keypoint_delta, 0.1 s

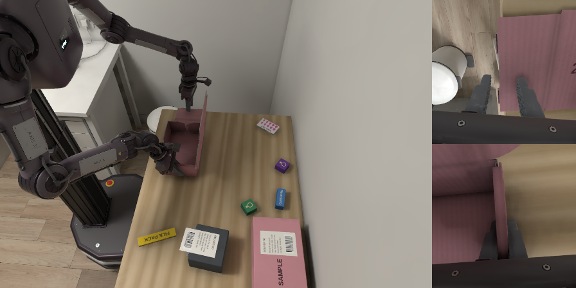R -137 987 648, 50 86 -4, -9 1 -100, 9. L -124 991 1020, -4 99 -11, -19 -12 -97, 33. Base. Camera 1014, 0 78 62, 100 0 0

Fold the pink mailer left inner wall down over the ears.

R500514497497501495498500504 L503506499499499500499499500 B500500500
